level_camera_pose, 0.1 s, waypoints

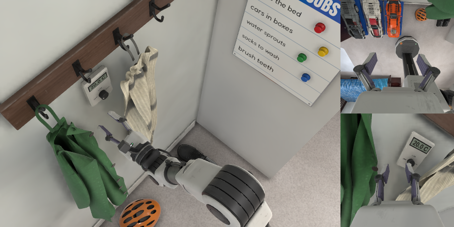R -176 892 420, -74 0 67, 60 -45 66, 42. L -394 862 -45, 0 100 0, 66 0 75, 96. Camera 2113, 1 89 45, 100 -1 0
R456723355426500567560455566042 L402716239500600500566500575096

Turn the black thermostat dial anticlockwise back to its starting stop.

R461723351426500567559454566042 L402715239500600500566500575096
